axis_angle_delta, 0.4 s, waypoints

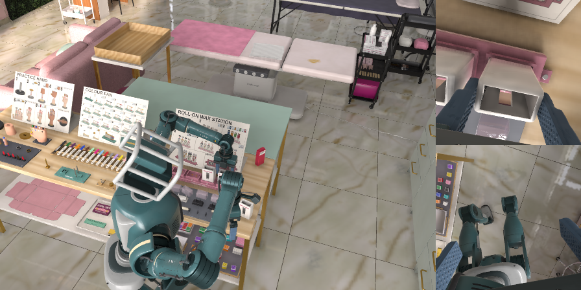R 309 -167 390, 0 0 -100, 0 -100 0, 110. L 422 388 96, 1 2 -100, 87 -49 0, 63. Base. Camera 68 -1023 1466, 17 76 -63, 98 -19 4

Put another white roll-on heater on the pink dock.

right position: 0.2 0.1 0.0; rotation: -0.43 0.90 0.02 0.1
left position: 0.0 0.0 0.3; rotation: -0.59 0.79 0.16 0.4; gripper: 5.4
base: 0.0 0.0 0.0
